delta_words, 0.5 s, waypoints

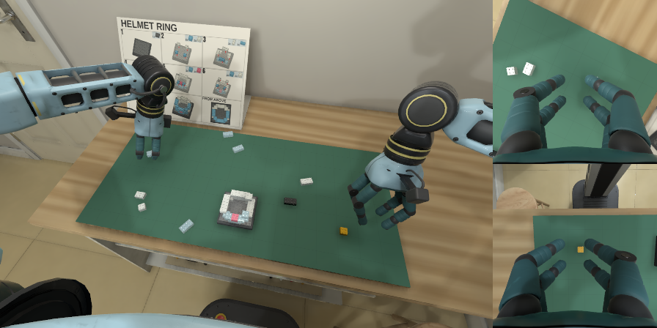R 252 421 186, -7 93 -36, -98 -1 19, 27, tips 19 -22 131, 19 21 131, -19 22 131, -19 -22 131. L -274 475 401, -36 93 -11, -25 2 97, 27, tips 19 22 131, 19 -22 131, -19 -22 131, -19 21 132. Base. Head 10 53. Camera 1353, 0 80 59, 100 0 0

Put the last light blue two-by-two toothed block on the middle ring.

R right 0 tipaway 0 open 1t500500500i500500500m500501500r500500500 L left 39 down 31 away 31 tipaway 1 ccw 3 tipleft 1 close 1m500500500r500500500 B500500500 E501500
